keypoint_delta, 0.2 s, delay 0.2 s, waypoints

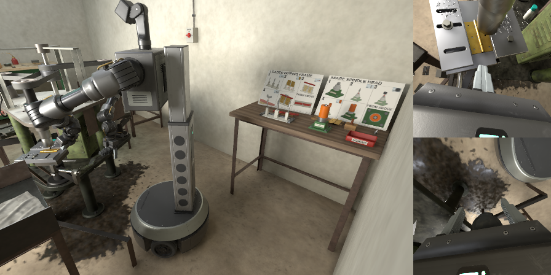R -669 768 1273, -8 99 -11, 83 0 -55, 81. L -881 628 1132, -61 76 21, 32 0 95, 0. Base. Camera 1330, 0 44 90, 100 0 0

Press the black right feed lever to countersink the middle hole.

R500530506502500498502499498 L499500501500501498500501498 B500500500
